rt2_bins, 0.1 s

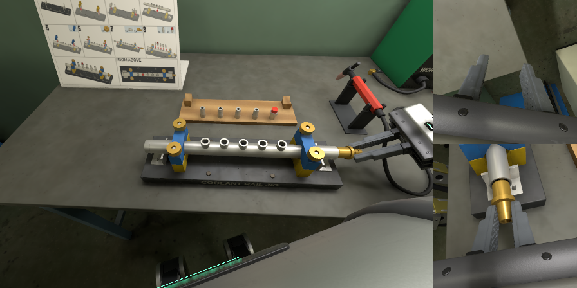R 222 -374 67, 27 74 -61, 94 -34 0, 17. L 361 331 218, 8 6 -99, -57 82 1, 41. Base. Head -17 54. Camera 110 -22 381, 57 -18 -80, -30 -95 0

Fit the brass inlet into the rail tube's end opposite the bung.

0 128 129 127 128 128 128 255 128 128 128 128 128 128 160 128 128 128 128 128
